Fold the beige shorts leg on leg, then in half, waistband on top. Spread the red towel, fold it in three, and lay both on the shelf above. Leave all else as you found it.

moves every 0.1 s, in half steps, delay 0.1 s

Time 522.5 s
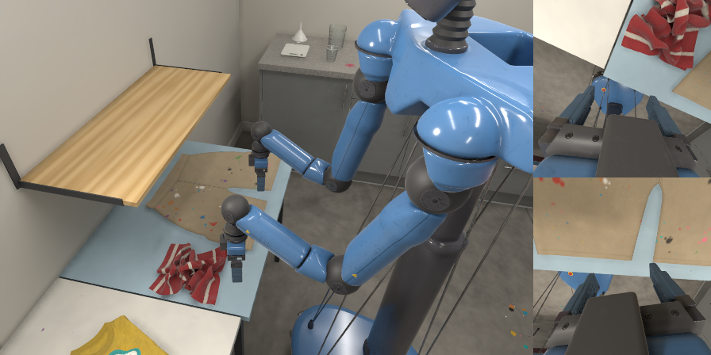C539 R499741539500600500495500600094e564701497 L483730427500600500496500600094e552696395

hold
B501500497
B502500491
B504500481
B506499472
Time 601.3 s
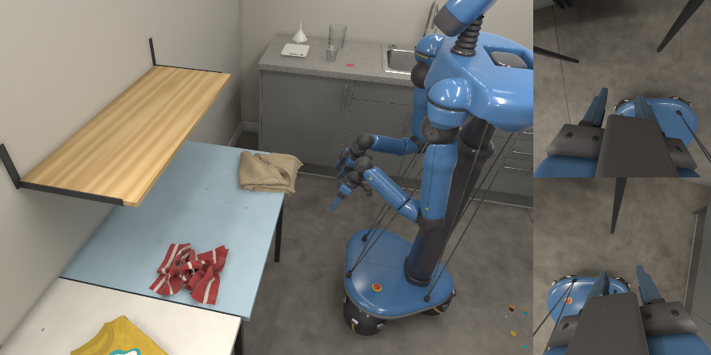C539 R592782609464591520495476597050e687746622 L579782550459591497547524585053e657747496

R475496504524480515505 L476496505484520523500
R476494502523480513500 L476496505484520523500
R476494502523482513500 L478496506487520523500
R475496504524482515500 L478496506487520523500
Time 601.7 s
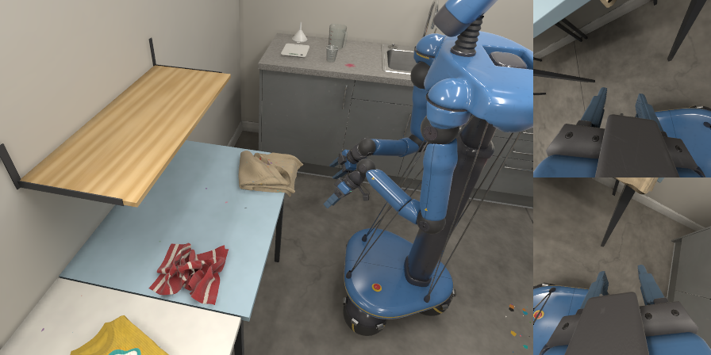C539 R586781609450582530484458589055e687746625 L573781551442581494553543573053e656746493

R476494502524480515500 L476494508484518523504
R476494502523480513500 L476494508484518523500
R475494501523482513503 L476494508487520523500
R475494501524480515500 L478494506487520523500
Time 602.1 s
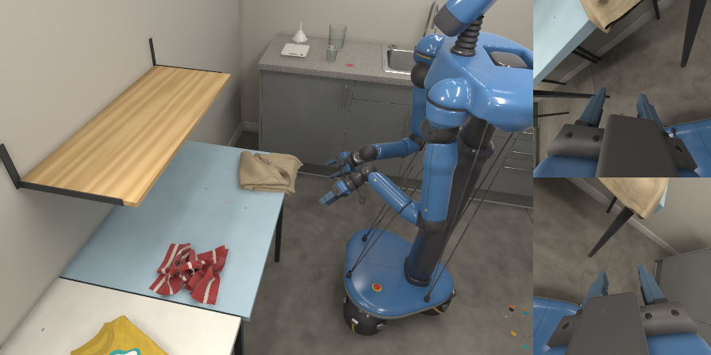C539 R581780610437569536478440577055e688745627 L568780553428569495554560559057e656746491

R476494499524480515504 L478494506484520523500
R477494501523482513500 L478494506484520523500
R477494501523480513500 L476494508487518523503
R476492499524480515500 L478494509487518523500
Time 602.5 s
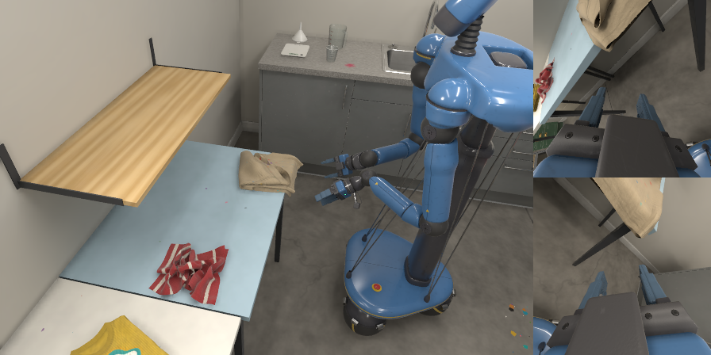C539 R575778610425555537475425561059e688745628 L562779554416555499549576543061e657745489

R476492499524482515500 L479494508484520523500
R476492499523482513500 L479494508484520523500
R476494499523480513503 L479494508487520523500
R477494498524480515500 L480492509487520523500
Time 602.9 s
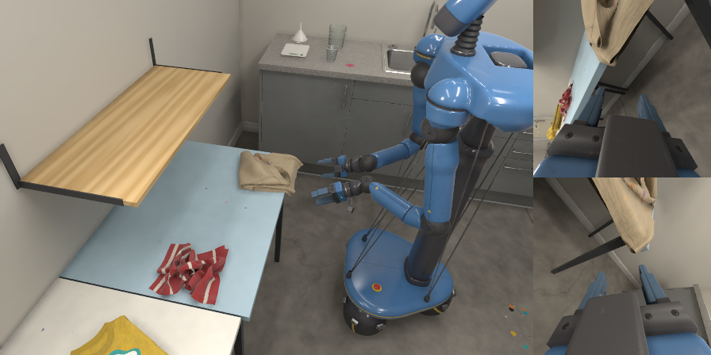C539 R570777610415540534476412542059e689745628 L557777557408540507540588526060e658745489

R477492498524480515504 L480492509484518523503
R477492498523482513500 L479494511484518523500
R479494496523482513500 L481494512487520523504
R479494496524480515500 L482494510487520523500
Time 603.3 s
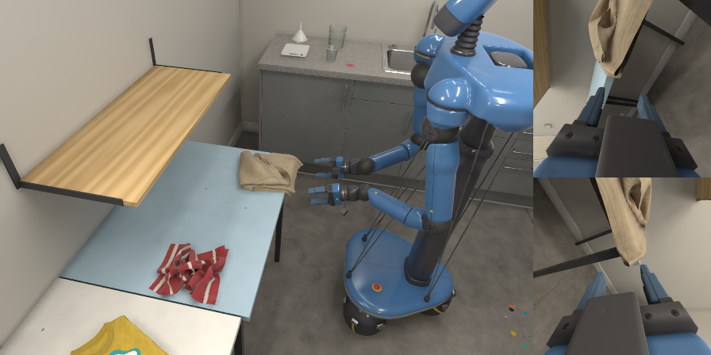C539 R565775609407524527481404521063e690745627 L553776559404524517526596510065e660745490

R479492496523480513500 L483494509485518522500
R483494498517484511500 L485494508488514519500
R489496497512490508500 L489496506490512513500
R494498497507494504500
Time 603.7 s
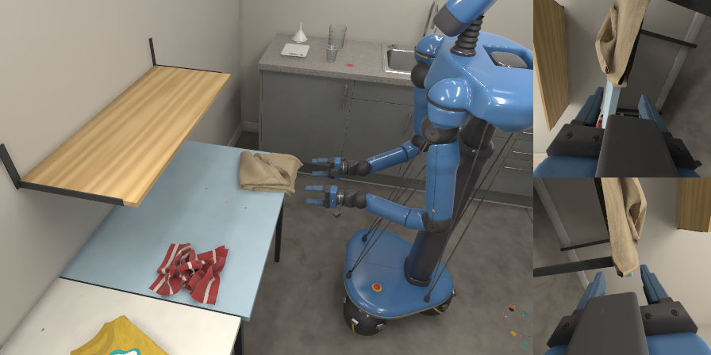C539 R561774609402512517488401504063e691745624 L549775561405512527512599498064e662745492

hold
R501500501
hold
R499500501500500500503 L499500501
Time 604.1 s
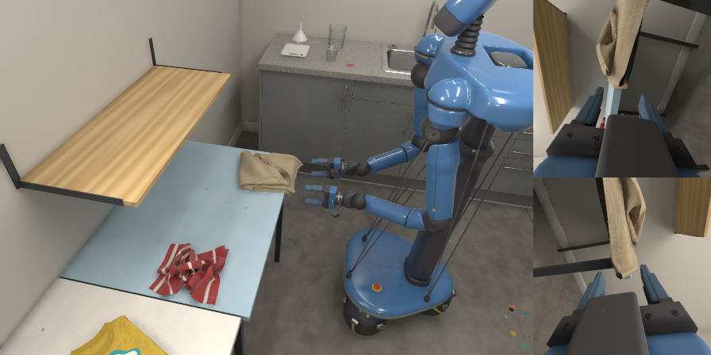C539 R560774608402511515489401501063e691745623 L549775561405511529511599497064e662745493

R494502503 L496502507501500501500
R490506507500500503506 L492504514502500504504
R483508512500500506500 L486504520500500506500
R479508513500500506508 L481506523502500504507
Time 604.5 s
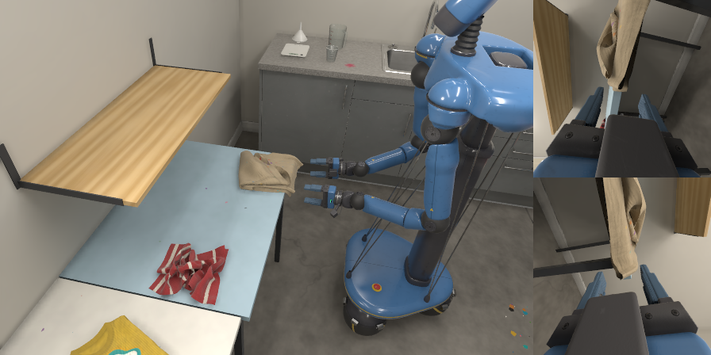C539 R558775610402509515491400501068e690745622 L548776563405509529508600497064e660746494

R476506513500502506500 L478506523503500506500
R474506513500502506500 L477504522502500507500
R473502511502500504500 L475502518
R472500509 L472500512
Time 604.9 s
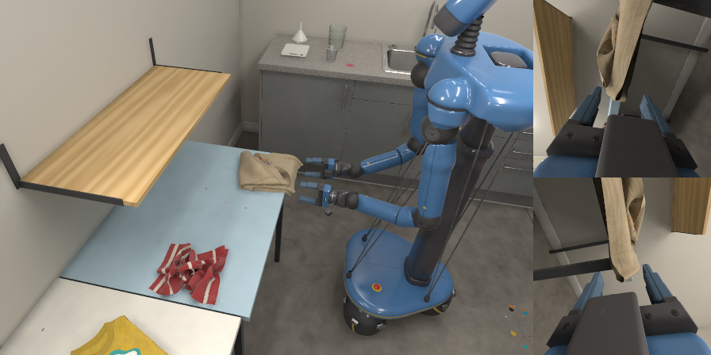C539 R553776613401505516495400501071e685747620 L543777568404504529504600499071e655747499

R471500508500500503500 L472500509501500501500
R469498507 L469498509
R469498507 L468498508
R469498507 L471498508
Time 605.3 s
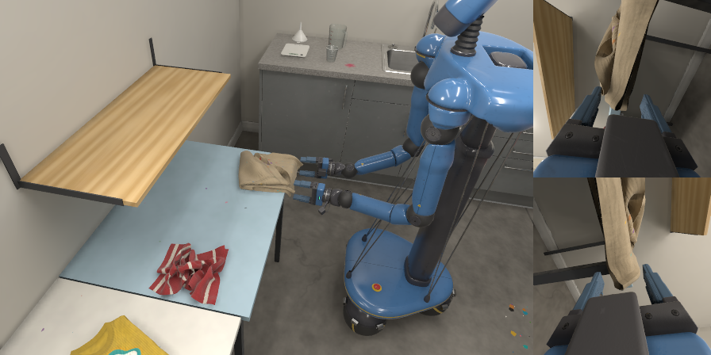C539 R546776614401503516497400501071e679748618 L536776570404503529503600499071e650748504

R475498506 L475498506
R482498505 L482498505
R490498502 L490498502
hold
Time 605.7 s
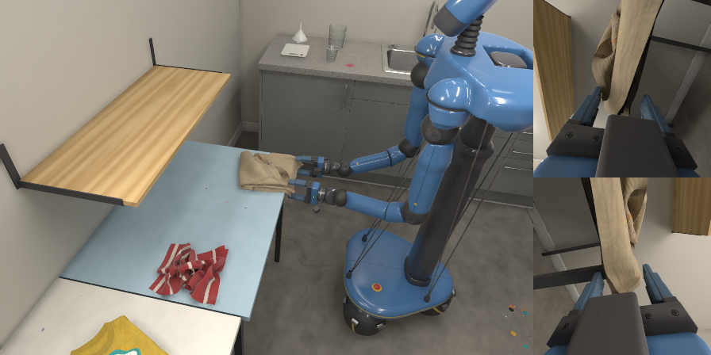C539 R541776615401503516497400501071e674748616 L531776572404503529503600499071e646749507

L500500500
hold
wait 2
R499500501 L500498500500500503500
R497498500500500503500 L500498500503500508500
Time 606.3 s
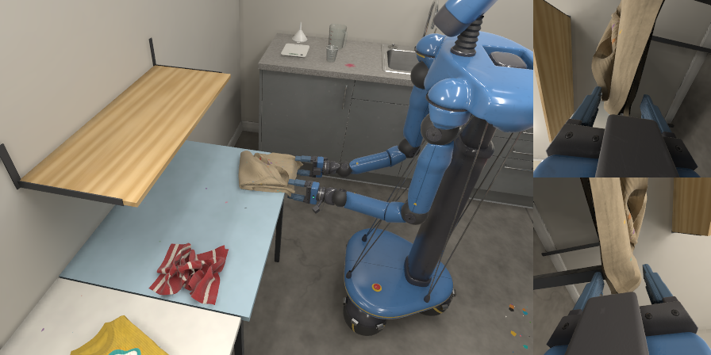C539 R541776615401503516497400501071e674748616 L531776572404503529503600499071e646749507

R497498500500500506500 L500498500503500511500
R497498500500500506500 L500498500502500510500
R497498500502500504500 L500496500502500510500
R499496501502500504500 L500496500503500511500
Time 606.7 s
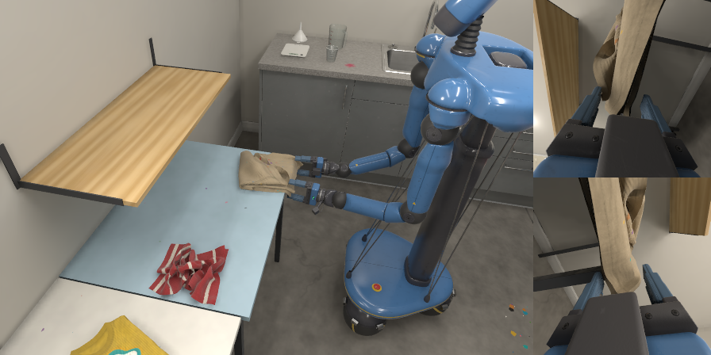C539 R540776615401500516500400500071e673749616 L531776572404496529496600501071e645749508

R500496500500500506500 L500496500505500510500
R500496500500500506500 L500496500505500510500
R500496500502500504500 L500498500503500511500
R500494500502500504493 L500498500502500510493
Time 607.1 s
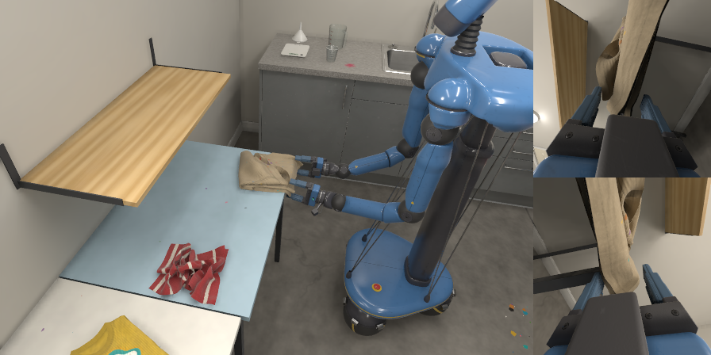C539 R540775615401496516504400500071e672749616 L531775572405488529488599504071e643749510

R503492500502500504500 L503494500503500508500
R506490500500500503475 L506490500502500507475
R507488498500500500500 L507488498500500503500
R504488498500500497460 L506488497500500497461
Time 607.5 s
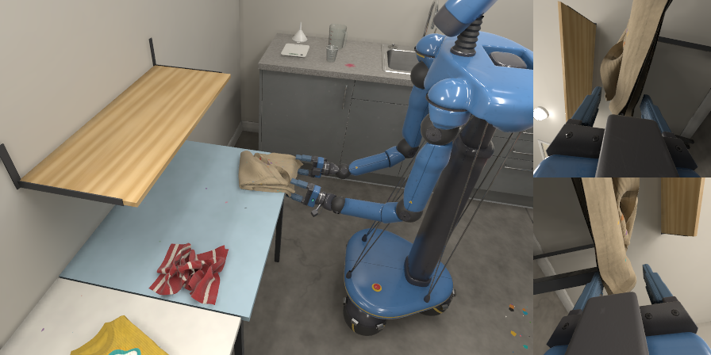C539 R541774616401494516506400499066e673749616 L531774572406481529482598505065e642749510

R501490499498500496500 L504488498498500493500
R500490500498500496500 L503490500497500492500
L503494500498500493500
hold
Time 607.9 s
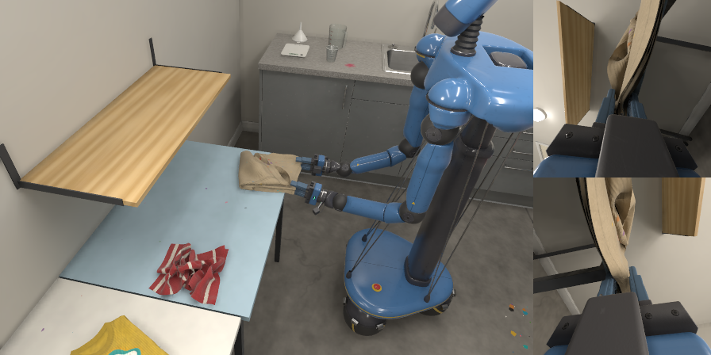C539 R541771615401496516504400500026e674748616 L532772571405485529486599504026e645749508

hold
hold
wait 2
R500500500501500499491 L500502500500500500491
R500502500501500499483 L500502500499500499490
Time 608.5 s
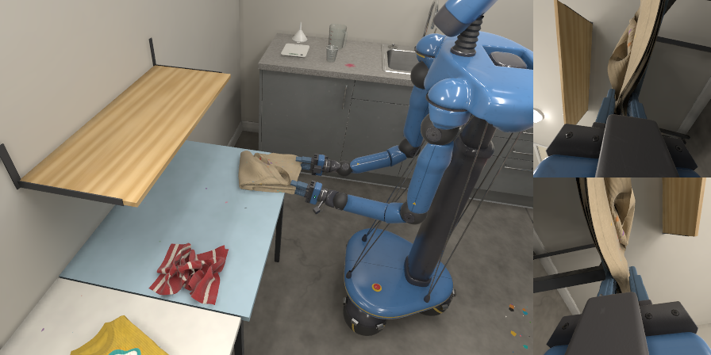C539 R541771615401496516504400500026e674748616 L532771571405487529487599504026e645749508

R497504500499500499500 L503502500498500496490
R497504500499500499474 L504504498
R497502500 L503504500499500499491
R499502501 L503502500500500497492
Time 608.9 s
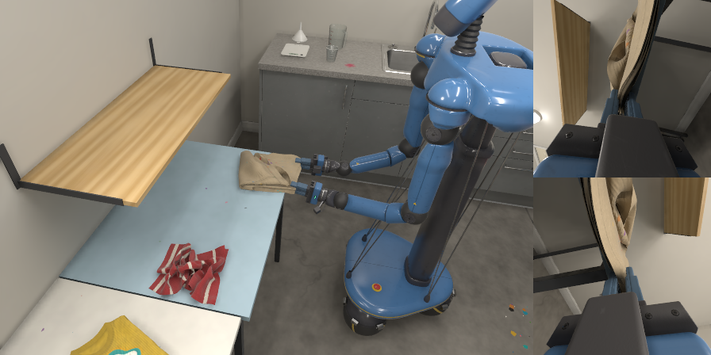C539 R541772615401498516502400500013e674748616 L533772571405489529489599503017e646749507

R499502501 L501500499500500497492
hold
L500500500500500500493
L500500500500500500493
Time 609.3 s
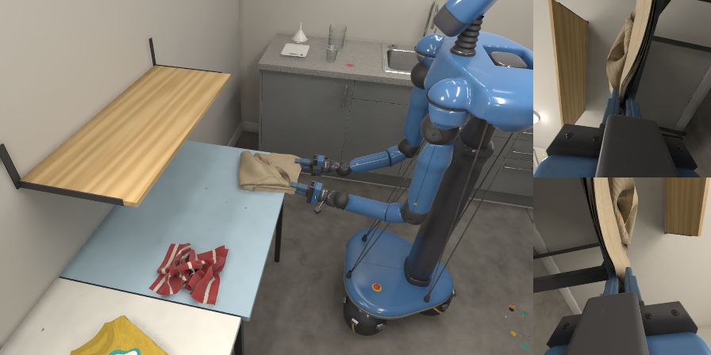C539 R540772616401498516502400500012e674748616 L533772571405490529490600503013e646749507

L500500500500500500493
hold
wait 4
R500490500500500497500 L501490499498500496500
R501480501498500493500 L500480497497500492500
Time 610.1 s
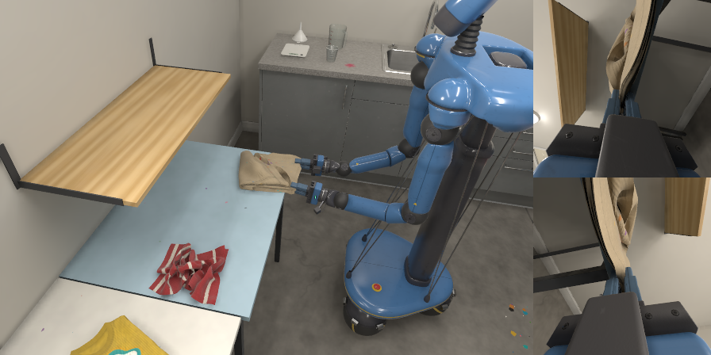C539 R540772616401498516502400500012e674748616 L533772571405490529490600503012e646749507

R501472501498500490500 L500472497497500489500
R501466501500500492500 L500464497495500487500
R501462501500500492500 L501462499495500487500
R501460499498500490500 L500460500495500487500
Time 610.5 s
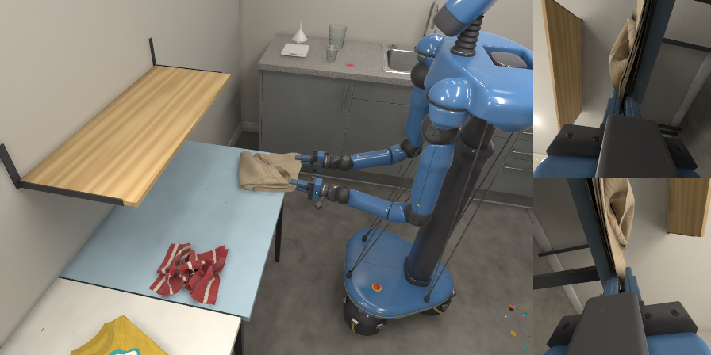C539 R541766616401504516496400501012e676748617 L533767571404499529499600500012e649748505

R501460499498500490500 L500458500495500487500
R503460500498500490500 L501458499497500486500
R503456500500500489500 L501458499497498486500
R503456500500500489500 L501456499495500487500
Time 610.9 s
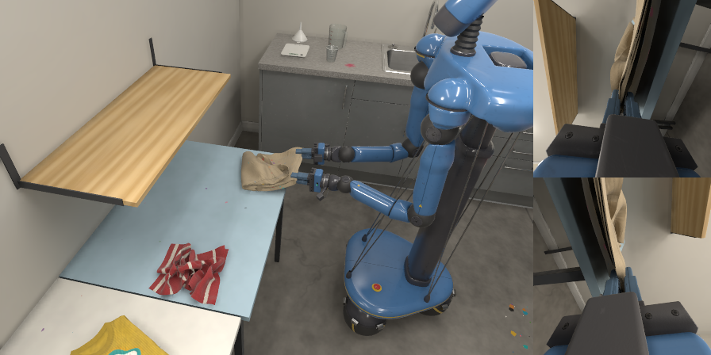C539 R541758616402511516489401502012e678748617 L533758571405509529509600497012e651748503

R504456498498500490500 L501456499495500487500
R504456498497500489500 L501456499495500487500
R504460498498500490500 L501460501497500489500
R503468500500500492500 L500468500497500492500
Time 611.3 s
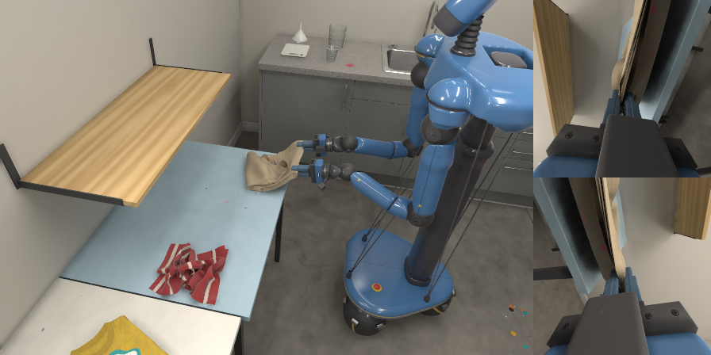C539 R542748616403520515480402504012e677748617 L533748570406520528519598494012e650748504

R501478499 L500480500
L500492500499500499500
R500498500500500500500
L501498499
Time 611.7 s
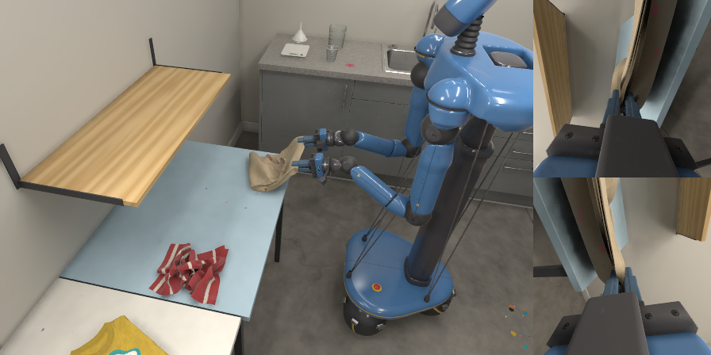C539 R542743615404524515476403504012e675748617 L533743571407524528523597493012e648748506

hold
hold
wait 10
R500486500500500497500 L499486501500500497500
R499470501498500493500 L497470500498500493500
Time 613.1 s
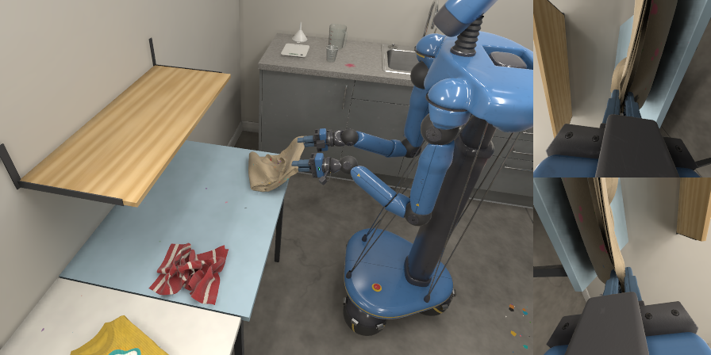C539 R542743615404524515476403504012e675748617 L533743570407524528523597493012e648748506

R496456502497500489500 L494456500497500489500
R496446502497500486500 L493444499495500487500
R496440502498500484500 L493440499495500487500
R496440502500500486500 L493442499497500486500
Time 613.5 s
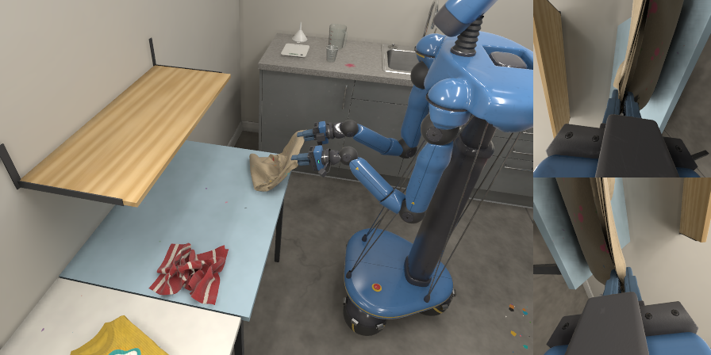C539 R541734616406532515469405505012e668749616 L532734570409532527530595490012e643749510

R496452502500500489500 L493452499497500489500
R499466501497500492500 L494466500497500492500
R500482500498500496500 L497480500
hold
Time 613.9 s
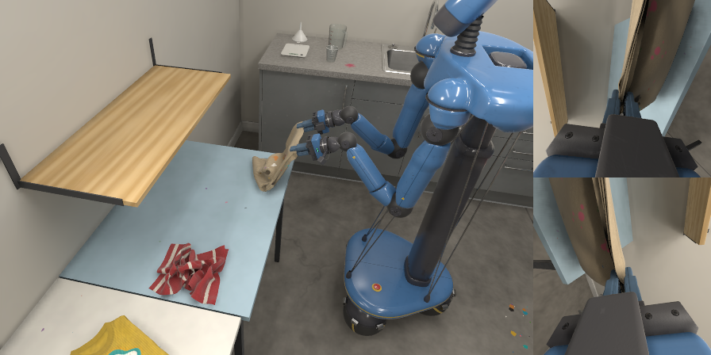C539 R540724616410540514460409506012e657748614 L531724570413541527539591488012e634748517

R501498501
hold
hold
R500496500 L501496499
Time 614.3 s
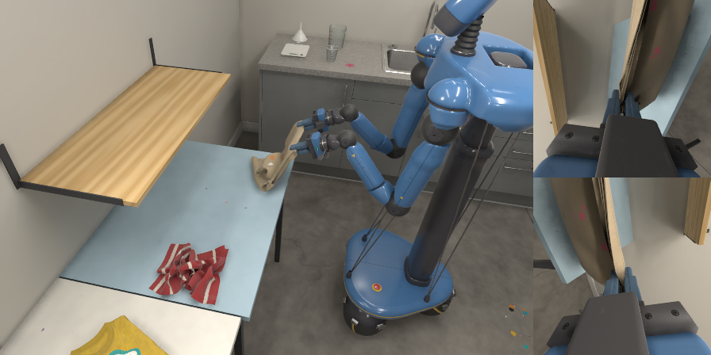C539 R540723616410541514460409506012e656748614 L531723570413541527539591488012e633748517

R500486500e499488499 L501486499e500488500
R500474500e500474500 L500474500e500474500
R503462500e500464500 L500464500e500464500
R503454500e497460500 L503456500e499460501
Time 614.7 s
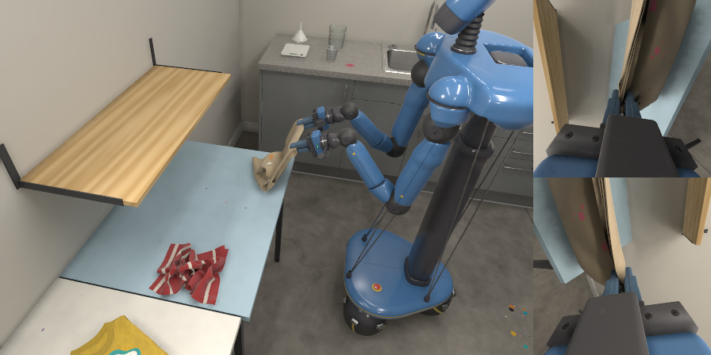C539 R540720616410541514460409506012e656745614 L530720570413541527539591488012e633745517

R500450500e493458499 L503448500e496458504
R500452500e494458500 L501450499e494458503
R501458501e499460499 L499456499e499460501
R503464500e503462500 L500462500e501462499
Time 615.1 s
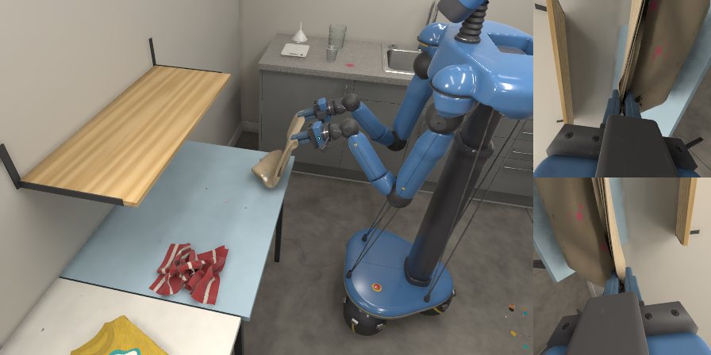C539 R540709616410541514460409506012e655736614 L531710570413541527539591488012e632736518

R501462499e500462500 L500462500e501462499
R500462500e500460500 L501462499e501462499
R500460500e500460500 L501460499e501460499
R501460501e500460500 L500458500e500460500
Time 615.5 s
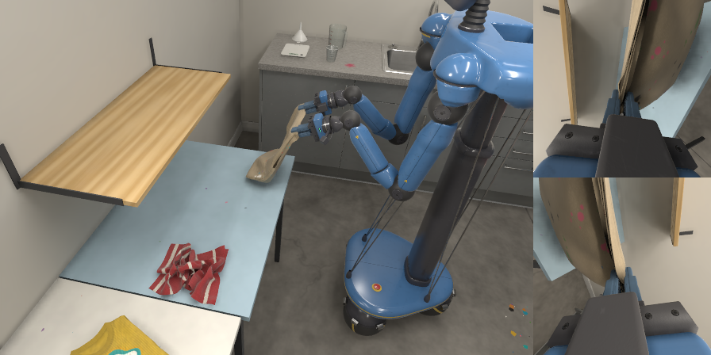C539 R540701616410541514460409506012e655728614 L531701570413541527539591488012e632728518

R501458501e500460500 L500458500e500460500
R503460500e500460500 L501460499e500460500
R501460499e500460500 L501462499e501460499
R500460500e500460500 L501460499e501460499
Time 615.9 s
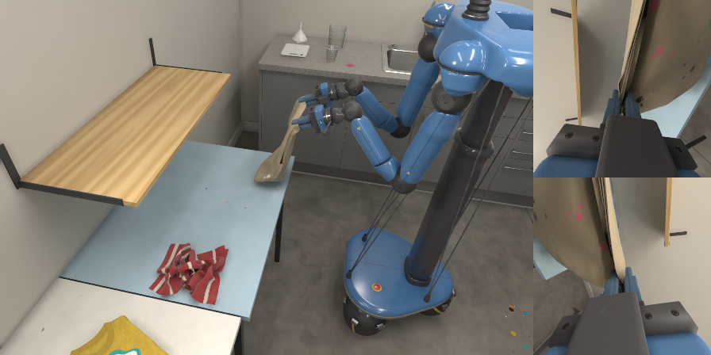C539 R540692616410541514460409506012e655719614 L531692570413541527539591488012e632719518

R500458500e500460500 L500458500e500460500
R501460501e500460500 L500460500e500460500
R501462501e503460500 L500462500e501460499
R500468500e507460501 L501466499e506460497
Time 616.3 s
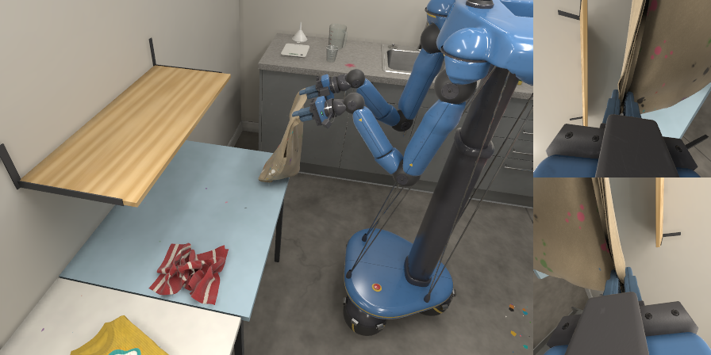C539 R540683616410541514460409506012e655710614 L530683570413541527539591488012e632710518

R501478499e508468500 L501476499e507468496
R503488500e506484500 Le506484497
hold
R500498500
